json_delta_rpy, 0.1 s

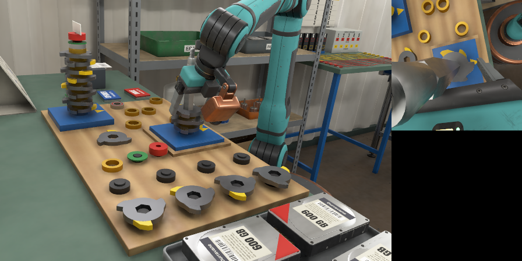R 515 291 961, 10 -44 -89, -98 -20 -1, 92. Camera 833 1107 1255, -35 -86 -38, -93 35 8

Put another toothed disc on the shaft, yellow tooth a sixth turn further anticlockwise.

{"arm": {"position": {"x": 0.0, "y": 0.8, "z": 7.4}, "grip": 0.89}}
